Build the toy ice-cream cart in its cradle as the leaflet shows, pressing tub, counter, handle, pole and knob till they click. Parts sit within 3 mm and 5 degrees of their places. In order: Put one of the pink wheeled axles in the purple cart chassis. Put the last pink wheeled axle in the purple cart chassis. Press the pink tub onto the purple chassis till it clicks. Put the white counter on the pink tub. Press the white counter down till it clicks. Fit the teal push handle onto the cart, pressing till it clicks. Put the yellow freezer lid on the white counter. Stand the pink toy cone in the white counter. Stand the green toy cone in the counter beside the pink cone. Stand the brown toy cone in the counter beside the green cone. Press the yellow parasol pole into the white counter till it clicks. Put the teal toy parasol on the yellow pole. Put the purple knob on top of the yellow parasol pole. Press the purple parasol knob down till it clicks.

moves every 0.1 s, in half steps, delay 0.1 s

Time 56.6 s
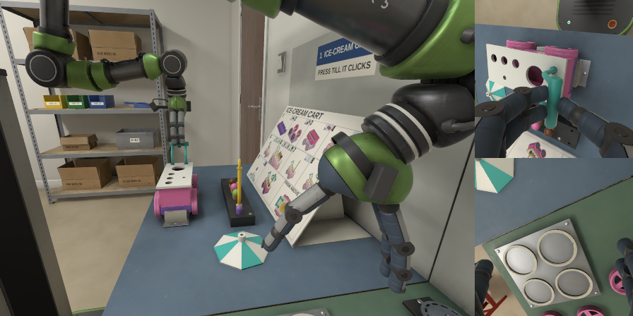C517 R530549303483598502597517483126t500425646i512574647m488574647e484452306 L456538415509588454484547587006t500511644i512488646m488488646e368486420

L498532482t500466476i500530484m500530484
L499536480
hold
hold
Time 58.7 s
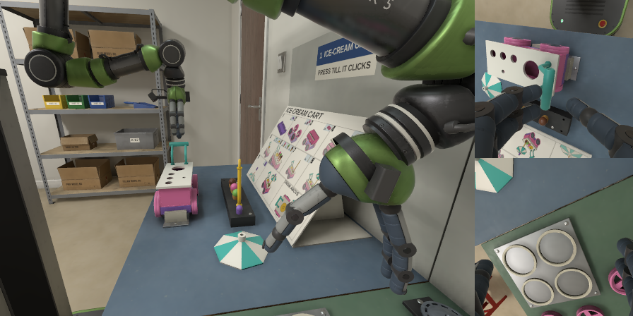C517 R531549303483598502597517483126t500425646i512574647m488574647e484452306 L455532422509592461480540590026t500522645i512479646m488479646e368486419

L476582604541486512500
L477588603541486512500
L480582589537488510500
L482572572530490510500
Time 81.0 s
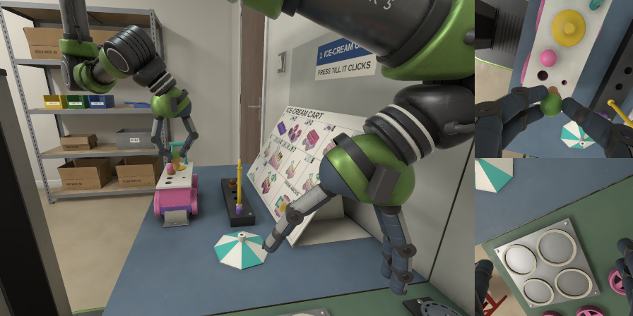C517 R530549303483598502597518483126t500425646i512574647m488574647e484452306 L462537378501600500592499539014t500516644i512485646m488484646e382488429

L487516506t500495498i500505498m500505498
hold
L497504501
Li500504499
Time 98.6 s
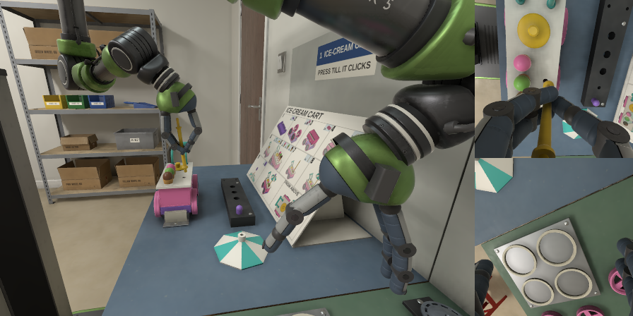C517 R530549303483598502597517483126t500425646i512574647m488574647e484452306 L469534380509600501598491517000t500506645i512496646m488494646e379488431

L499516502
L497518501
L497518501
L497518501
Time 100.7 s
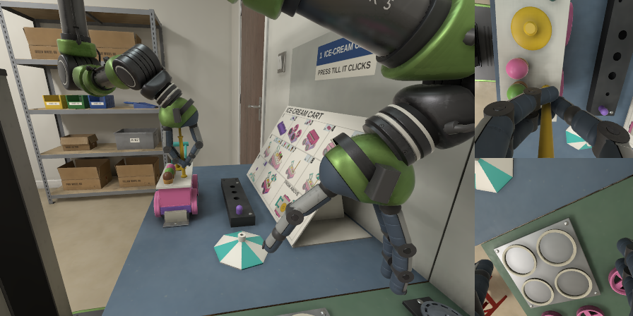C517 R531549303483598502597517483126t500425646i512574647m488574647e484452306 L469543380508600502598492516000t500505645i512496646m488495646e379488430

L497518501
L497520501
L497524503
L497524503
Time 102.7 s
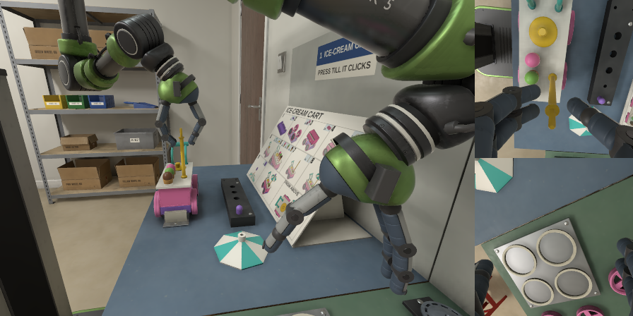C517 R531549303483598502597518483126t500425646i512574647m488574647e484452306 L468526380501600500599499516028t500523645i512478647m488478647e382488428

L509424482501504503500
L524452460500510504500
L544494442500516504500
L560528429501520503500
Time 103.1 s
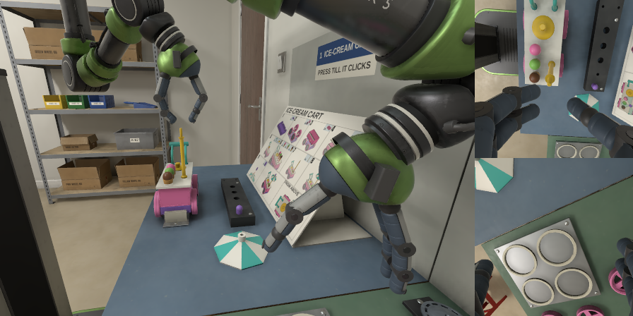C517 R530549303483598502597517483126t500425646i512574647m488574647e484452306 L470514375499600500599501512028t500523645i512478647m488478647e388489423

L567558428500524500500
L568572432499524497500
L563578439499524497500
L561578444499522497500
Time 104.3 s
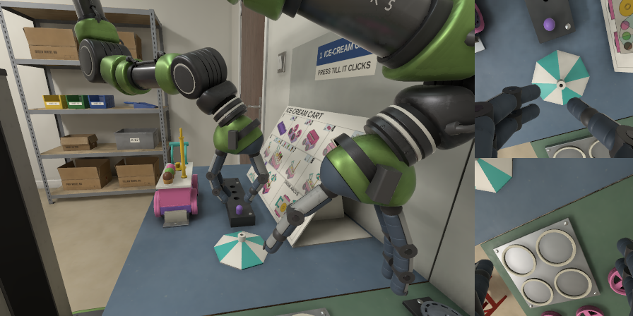C517 R531549303483598502597517483126t500425646i512574647m488574647e484452306 L502550345499600501597501475028t500523645i512478647m488478647e416483402

L511528489
L503518497498502499500
L500508500
hold
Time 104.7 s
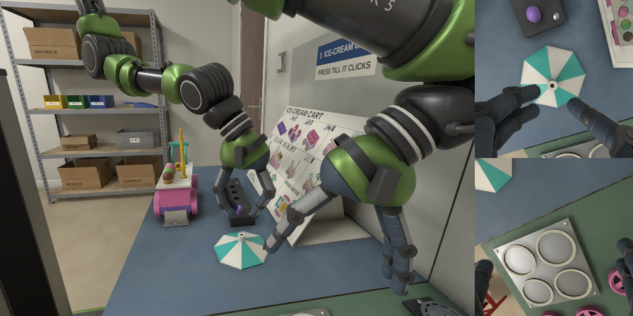C517 R531549303483598502597518483126t500425646i512574647m488574647e484452306 L505556343500600500596500472028t500523645i512478647m488478647e420481399

hold
hold
L497516501
L497534501
L497550503
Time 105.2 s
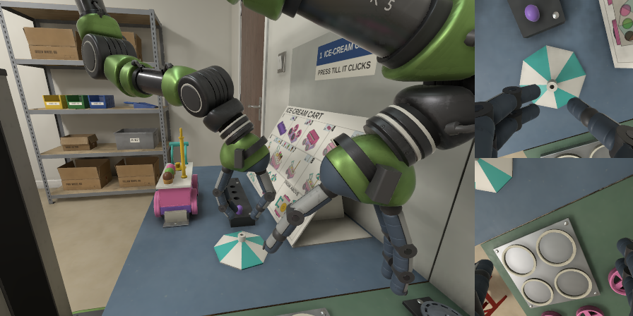C517 R531549303483598502597518483126t500425646i512574647m488574647e484452306 L505558343500600500596500472028t500523645i512478647m488478647e420481399

L497554503
L497548503
L497534501
L497522501
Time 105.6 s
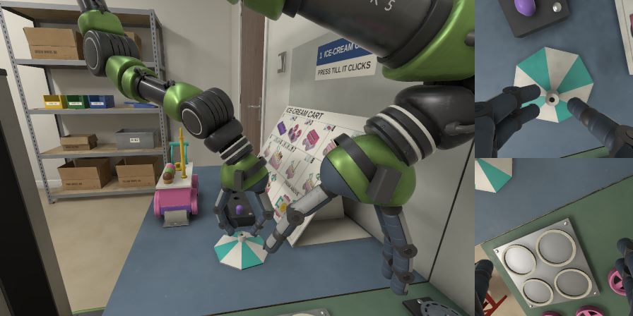C517 R531549303483598502597518483126t500425646i512574647m488574647e484452306 L505567343500600500596500472028t500523645i512478647m488478647e423480397

L497514501
hold
hold
hold
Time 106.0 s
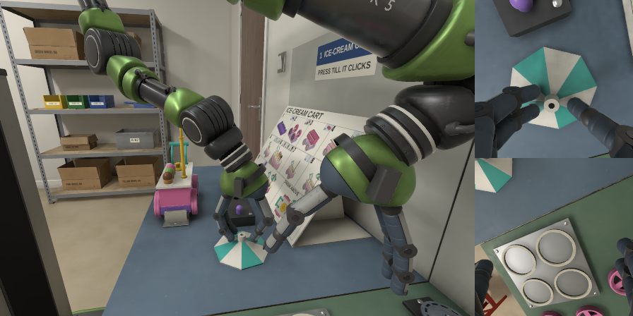C517 R531549303483598502597518483126t500425646i512574647m488574647e484452306 L505569343500600500596500472028t500523645i512478647m488478647e424479396

Lt500495500i500505500m500506500
hold
Lt500495500i500505500m500506500
Lt500495500i500505500m500506500
Lt500495500i500505500m500506500
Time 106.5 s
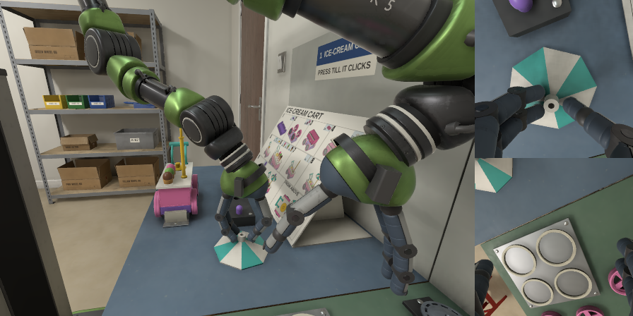C517 R531549303483598502597518483126t500425646i512574647m488574647e484452306 L505569343500600500596500472017t500518645i512482647m488484647e424479396

Lt500495500i500505500m500506500
Lt500495500i500505500m500506500
Lt500500499i500505500m500501500
Lt500501500i500505500m500501499
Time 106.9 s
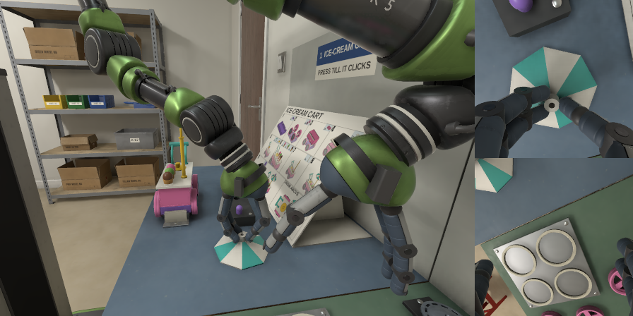C517 R531549303483598502597518483126t500425646i512574647m488574647e484452306 L505569343500600500596500472008t500513646i512488647m488488648e424479396

Li500506500
Li500506500
Lt500496499i500502499m500504499
Lt500492497i500503498m500506498
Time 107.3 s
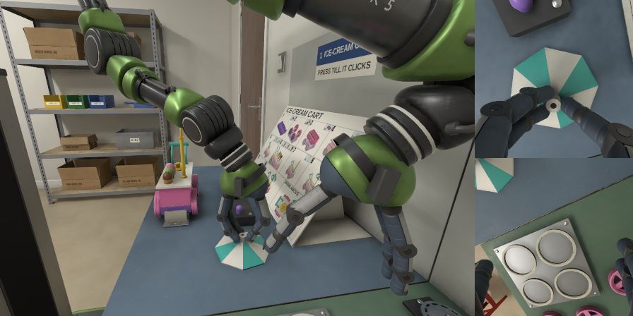C517 R531549303483598502597518483126t500425646i512574647m488574647e484452306 L505569343500600500596500472007t500515646i512492648m488489647e424479396

Lt500490496i500504497m500507498
L497488503t500492497m500506498
L497470503t500495498i500504498m500505498
L491452505500498500500
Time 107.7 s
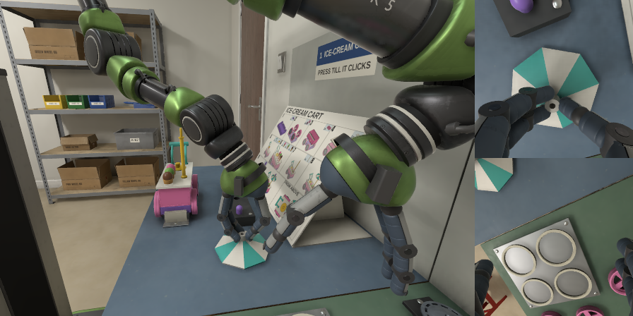C517 R531549303483598502597518483126t500425646i512574647m488574647e484452306 L505568343500600500596500472005t500513645i512492647m488490647e424479396

L485442511
L476438516500496500500
L470434521500496500500
L468432522500494500500t500494497
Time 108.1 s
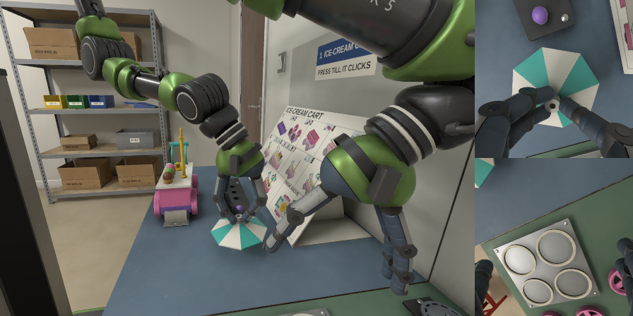C517 R531549303483598502597518483126t500425646i512574647m488574647e484452306 L502558345500600500596500473005t500513645i512492646m488490647e418482400

L466430525500494500500t500493497m500506498
L464426526500494500500t500492497i500505498m500507497
L460424529500494500500
L457420532500492500500
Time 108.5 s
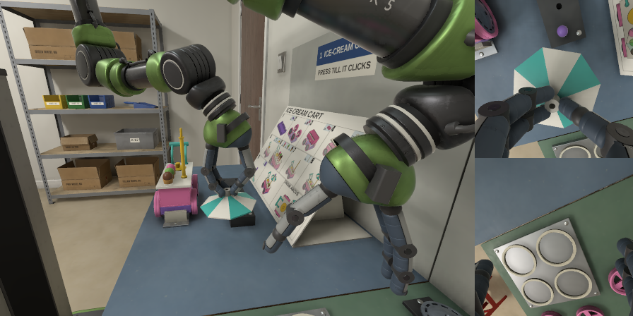C517 R531549303483598502597518483126t500425646i512574647m488574647e484452306 L496545349500600500597499477004t500513645i512492646m488490647e411485406

L456416534502492501500
L454410535502492501500
L451406537501492503500
L448404540501490503500
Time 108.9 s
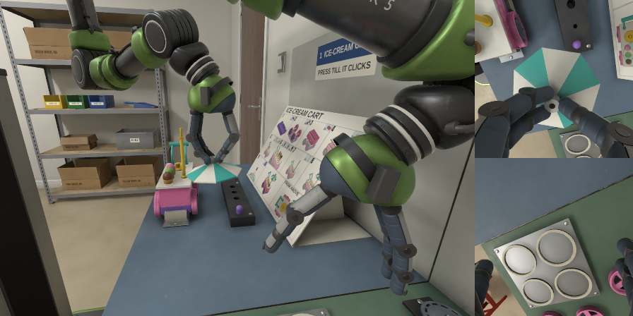C517 R531549303483598502597518483126t500425646i512574647m488574647e484452306 L488530355501600500598499482004t500513645i512492646m488490647e404487411

L446402543501490503500
L443408551501490503500
L439418562499490502500
L439438573500492500500
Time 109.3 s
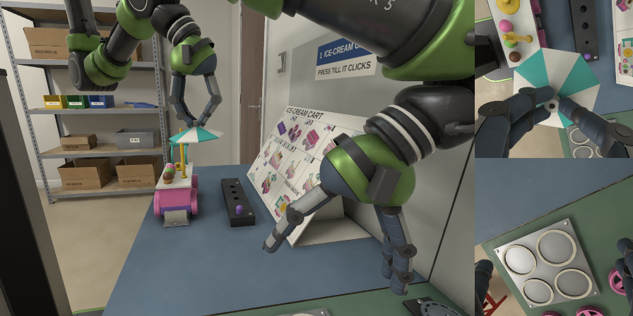C517 R531549303483598502597518483126t500425646i512574647m488574647e484452306 L479512364500600500599500488004t500513645i512492646m488490647e399488415

L442462580
L454488572
L468506554
L481514531t500495498
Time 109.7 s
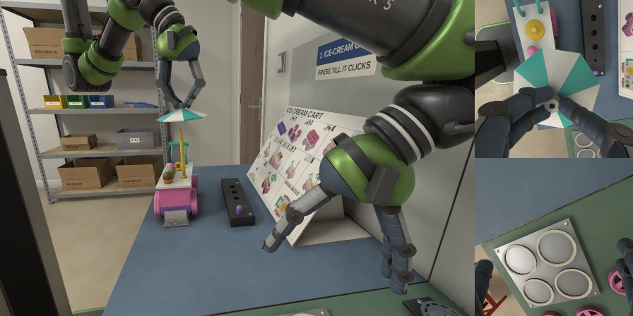C517 R530549303483598502597518483126t500425646i512574647m488574647e484452306 L469506377500600500600500491004t500513645i512492646m488490647e389489422

L490516515t500496499i500504499m500505498
L495512507
hold
Lt500495498i500503498
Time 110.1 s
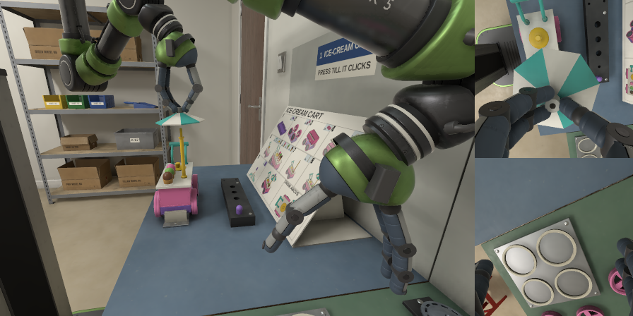C517 R531549303483598502597518483126t500425646i512574647m488574647e484452306 L468509380500600500600500491005t500513645i512492647m488490647e385489425

hold
hold
L498510499500508504500
L498522499501516509500
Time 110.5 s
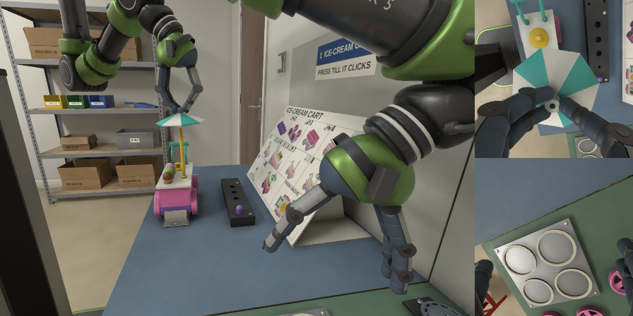C517 R531549303483598502597517483126t500425646i512574647m488574647e484452306 L468509380499600500600501491005t500513645i512492646m488490647e385489425

L498536499
L498542499500508504500
L497546501
L497546501
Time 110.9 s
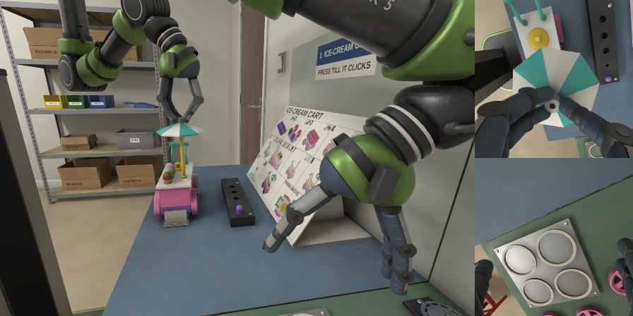C517 R531549303483598502597518483126t500425646i512574647m488574647e484452306 L468516379495600501598505483005t500513645i512492646m488490647e385489425

L497540501
L497530501
L497516501
hold
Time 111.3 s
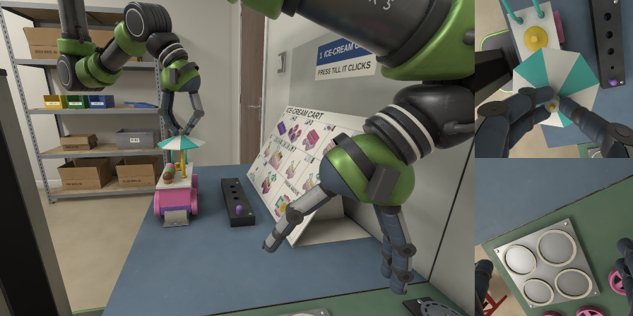C517 R531549303483598502597517483126t500425646i512574647m488574647e484452306 L468523380495600501598505483005t500513645i512492646m488490647e383489426

hold
L497500501
hold
Lt500497499i500502499m500504498
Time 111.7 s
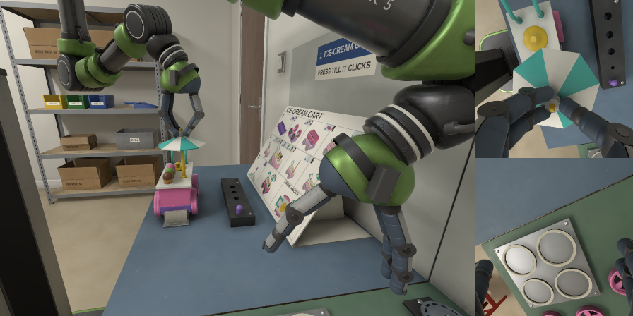C517 R531549303483598502597517483126t500425646i512574647m488574647e484452306 L468523380495600501598505483005t500513645i512492646m488490646e382489427

Lt500499500i500501500m500501500
Lt500501500i500499500m500499500
Lt500502500i500498500m500498500
Lt500503500i500496500m500497500
Lt500504500i500495500m500495500
Lt500508500i500488500m500490500
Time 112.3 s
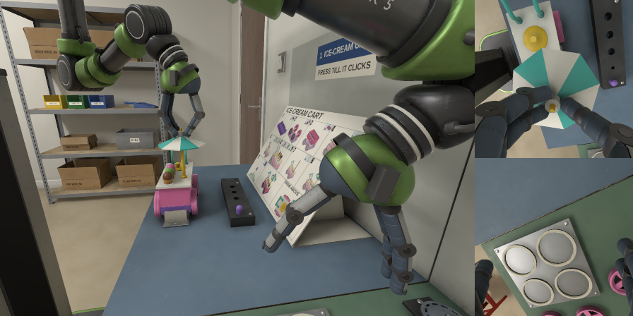C517 R531549303483598502597518483126t500425646i512574647m488574647e484452306 L468523380495600501598505483011t500516645i512489646m488488647e382489427

Lt500506500i500490500
hold
hold
L497494501t500501500
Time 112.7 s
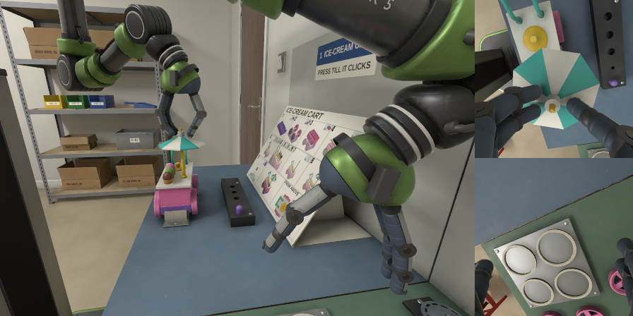C517 R531549303483598502597517483126t500425646i512574647m488574647e484452306 L468523380495600501598505483027t500522645i512479646m488479647e382489427

L497476501
L502454501
L516446498
L536456495500502500500
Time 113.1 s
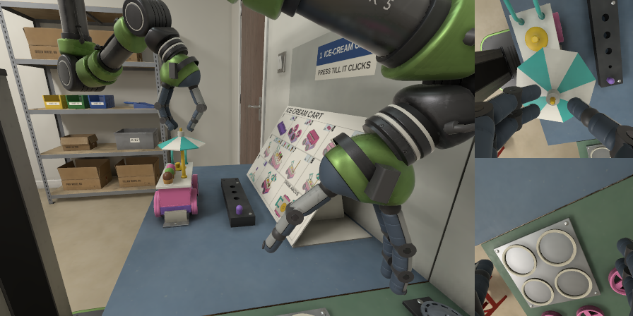C517 R531549303483598502597517483126t500425646i512574647m488574647e484452306 L468518380495600501598505483028t500523645i512478646m488478647e383489426

L565484487502504501500
L590514480503504499500
L600544475
L596566476500502496500
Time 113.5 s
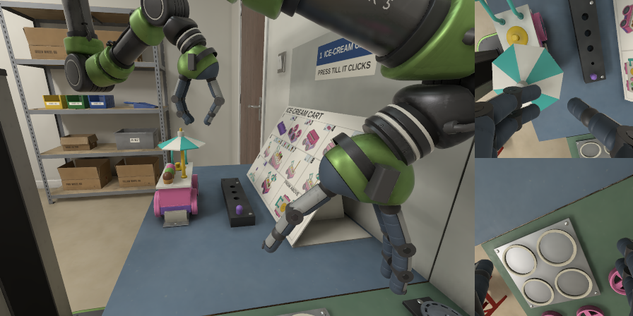C517 R531549303483598502597517483126t500425646i512574647m488574647e484452306 L481517377495600502598505481028t500523645i512478646m488478647e393489420

L581582476
L565592476498500493500
L548602476
L537606476496498494500
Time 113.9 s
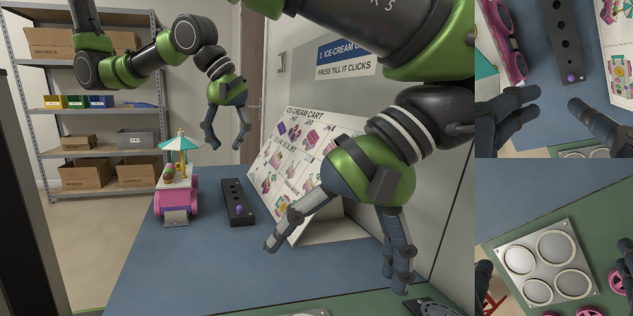C517 R531549303483598502597517483126t500425646i512574647m488574647e484452306 L496532372497600502598503481028t500523645i512478646m488478647e404488415

L530604479496496494500
L524596482
L518578488
L512554492
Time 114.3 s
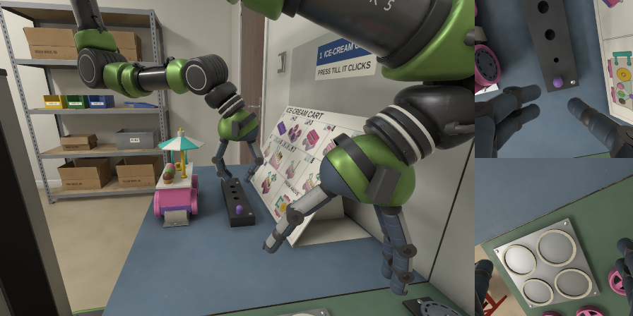C517 R531549303483598502597517483126t500425646i512574647m488574647e484452306 L502550368499600500598501483028t500523645i512478646m488478647e408487412

L505534498499500497500
L500520500
hold
L497502501
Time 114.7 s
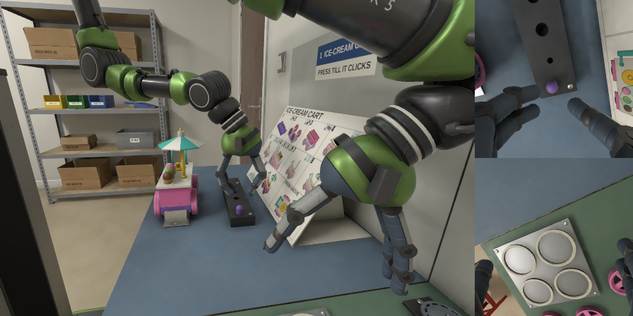C517 R531549303483598502597518483126t500425646i512574647m488574647e484452306 L504557367500600500598500483028t500523645i512478646m488478647e411486411

hold
hold
L497522501
L497542503
L497552503
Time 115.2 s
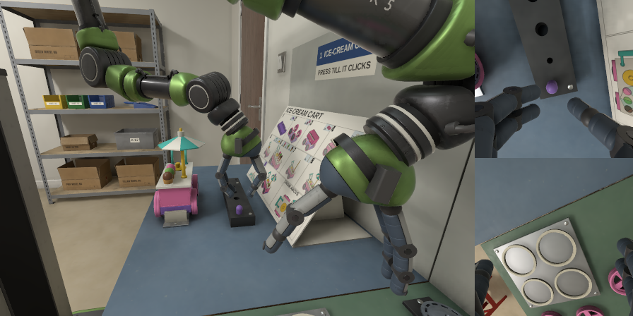C517 R531549303483598502597518483126t500425646i512574647m488574647e484452306 L504558367500600500598500482028t500523645i512478646m488478647e411486411

L499546502
L497534501
L497522501
hold
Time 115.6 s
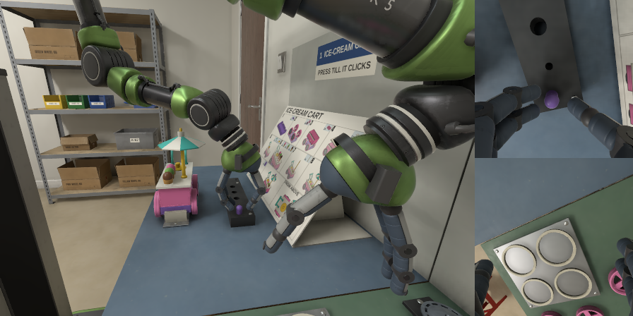C517 R531549303483598502597518483126t500425646i512574647m488574647e484452306 L504567367500600500598500482028t500523645i512478646m488478647e413486409

hold
hold
Lt500496500i500505500m500505500
hold
